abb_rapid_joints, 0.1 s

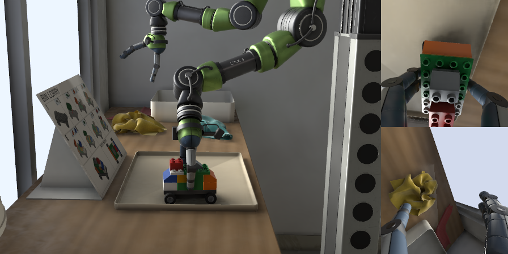R joints 18 17 83 6 -106 -4, 624 -368 253, 58 -5 -81, 78 -25 57, 126, tips 0 -75 146, 12 74 147, -12 74 147. L joints 19 0 72 -42 -67 -88, 411 406 56, 0 0 -100, -10 100 0, 57, tips 0 37 145, 12 -37 146, -12 -37 146. Torso joints 815. Base. Camera 390 1599 453, 2 -98 -22, -100 -2 1
T_ROB_R: MoveAbsJ [18.4,17.3,83.3,6.2,-105.7,-3.9], vmax, fine, tool0;
T_ROB_R: g_MoveTo 126.1;
T_ROB_R: Set_thumb [0.0,-74.9,145.6];
T_ROB_R: Set_index [11.5,73.7,146.7];
T_ROB_R: Set_middle [-11.5,73.7,146.7];
T_ROB_L: MoveAbsJ [19.0,0.3,71.6,-42.4,-67.4,-88.0], vmax, fine, tool0;
T_ROB_L: g_MoveTo 56.9;
T_ROB_L: Set_thumb [0.0,36.7,144.6];
T_ROB_L: Set_index [11.5,-37.4,146.2];
T_ROB_L: Set_middle [-11.5,-37.2,146.4];
Set_torso [815.2];
Set_base [0.0,0.0,0.0];

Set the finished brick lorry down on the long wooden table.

T_ROB_R: Set_index [11.5,73.6,146.8];
T_ROB_R: Set_middle [-11.5,73.6,146.8];
T_ROB_L: MoveAbsJ [21.3,-0.4,75.9,-41.4,-67.7,-93.5], vmax, fine, tool0;
T_ROB_L: g_MoveTo 41.9;
T_ROB_L: Set_thumb [0.0,2.4,132.9];
T_ROB_L: Set_index [11.5,-7.4,138.2];
T_ROB_L: Set_middle [-11.5,-8.2,138.5];
Set_base [0.1,0.0,0.0];
